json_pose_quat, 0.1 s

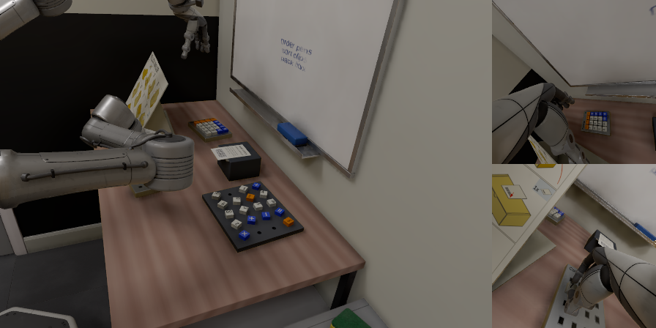R 597 70 797, 3 2 -100, 98 -18 3, 5, tips 17 35 122, 18 66 124, 7 48 72, -11 46 63. L 799 162 1113, 0 0 -100, -87 -50 0, 104, tips 9 10 133, 25 -112 135, 6 -113 135, -11 -113 131. Base. Camera 214 -817 1379, 56 65 -51, 79 -61 8
{"right": {"position": [0.597, 0.070, 0.797], "rotation": [0.001, 0.767, 0.642, 0.019], "gripper": 0.005, "thumb": [0.017, 0.035, 0.122], "index": [0.018, 0.066, 0.124], "middle": [0.007, 0.048, 0.072], "ring": [-0.011, 0.046, 0.063]}, "left": {"position": [0.799, 0.162, 1.113], "rotation": [0.000, -0.865, 0.502, 0.001], "gripper": 0.104, "thumb": [0.009, 0.010, 0.133], "index": [0.025, -0.112, 0.135], "middle": [0.006, -0.113, 0.135], "ring": [-0.011, -0.113, 0.131]}, "base": [0.000, 0.000, 0.000]}

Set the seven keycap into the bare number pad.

{"right": {"position": [0.597, 0.070, 0.798], "gripper": 0.007, "thumb": [0.017, 0.035, 0.123], "index": [0.018, 0.067, 0.124]}, "left": {"position": [0.799, 0.163, 1.113], "rotation": [0.001, -0.865, 0.502, 0.001]}}
